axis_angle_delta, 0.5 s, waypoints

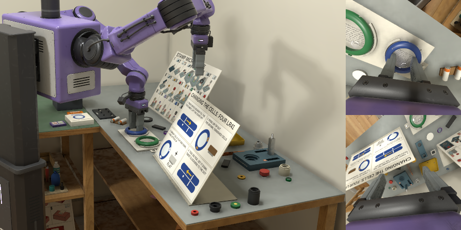R 431 -322 338, 0 0 -100, 68 73 0, 94. L 431 -8 33, 0 1 -100, 10 100 1, 38. Base. Camera -912 -1468 742, 69 65 -31, 69 -72 4

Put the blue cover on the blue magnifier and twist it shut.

right position: 0.1 0.0 -0.1
left position: -0.1 -0.2 -0.3; rotation: 0.00 0.00 -1.00 29.5; gripper: 4.2
base: 0.0 0.0 0.0
